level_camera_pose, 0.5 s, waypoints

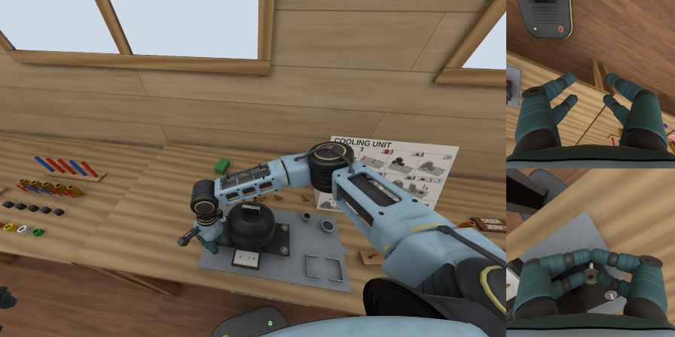R -142 569 213, -11 99 -13, -77 0 63, 0, tips 19 -6 108, 19 7 109, -19 15 109, -19 -15 109. L -451 373 11, 0 100 0, -96 0 -29, 40, tips 18 28 131, 19 -28 131, -19 -28 131, -19 28 131. Base. Camera 624, 0 72 70, 100 0 0
R465642303489599487423500563000t500500500i500500500m500500500r500500500 L387593253500600500404500471040t500500500i500500500m500500500r500500500 B500500500

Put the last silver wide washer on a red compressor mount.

R464645303t500501499i500499499m500496498r500504498
